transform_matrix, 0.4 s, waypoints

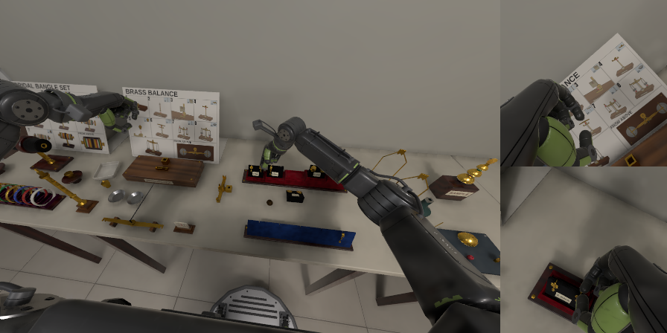R 560 16 58, -36 32 -88, 93 6 -36, 0, tips 17 35 106, 19 53 108, 7 44 71, -10 41 63, -21 40 57. L 502 412 270, 37 -7 -93, -91 17 -37, 6, tips 18 -32 106, 18 -63 108, 6 -43 74, -10 -40 66, -22 -40 59. Base. Camera 102 11 553, 68 7 -73, 11 -99 0
right matrix: 0.067 0.930 -0.361 0.560 0.946 0.056 0.319 0.016 0.317 -0.363 -0.876 0.058; gripper: 0.000; thumb: 0.017 0.035 0.106; index: 0.019 0.053 0.108; middle: 0.007 0.044 0.071; ring: -0.010 0.041 0.063; little: -0.021 0.040 0.057
left matrix: -0.183 -0.912 0.366 0.502 -0.983 0.168 -0.071 0.412 0.003 -0.373 -0.928 0.270; gripper: 0.006; thumb: 0.018 -0.032 0.106; index: 0.018 -0.063 0.108; middle: 0.006 -0.043 0.074; ring: -0.010 -0.040 0.066; little: -0.022 -0.040 0.059
base: 0.000 0.000 0.000

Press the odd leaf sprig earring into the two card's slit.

right matrix: 0.069 0.928 -0.366 0.559 0.946 0.056 0.318 0.015 0.316 -0.368 -0.874 0.055; thumb: 0.018 0.035 0.105; index: 0.020 0.051 0.107; little: -0.021 0.040 0.058
left matrix: -0.185 -0.913 0.365 0.502 -0.983 0.171 -0.069 0.412 0.001 -0.371 -0.928 0.270; gripper: 0.007; thumb: 0.017 -0.032 0.106; index: 0.018 -0.062 0.108; middle: 0.006 -0.043 0.073; ring: -0.010 -0.040 0.065; little: -0.021 -0.039 0.058
